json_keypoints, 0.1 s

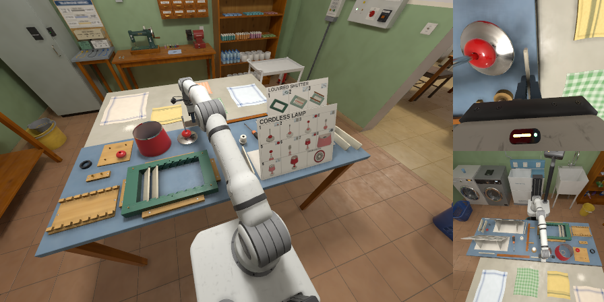R 799 77 70, 0 0 -100, 100 -2 0, 6. Base. Camera -2 125 656, 63 -21 -75, -32 -95 0
{"arm": {"points": [799.3, 77.1, 189.7, 786.5, 77.4, 69.7, 812.4, 76.7, 69.7]}, "base": [0.0, 0.0, 0.000]}

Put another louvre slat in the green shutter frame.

{"arm": {"points": [795.8, 76.3, 253.5, 786.2, 77.2, 133.5, 806.2, 76.3, 133.5]}}
